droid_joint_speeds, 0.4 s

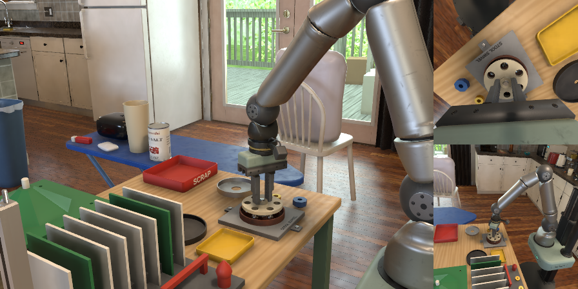R joints 9 15 -2 126 1 39 19, 425 -69 61, 0 0 -100, 50 87 0, 24. Torso joints 365. Base. Camera -58 817 533, 54 -78 -32, -83 -56 -2

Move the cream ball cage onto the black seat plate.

[-0.08, -0.06, 0.02, -0.13, -0.01, 0.19, 0.11, 1.00, 0.000, 0.000, 0.000, 0.000]
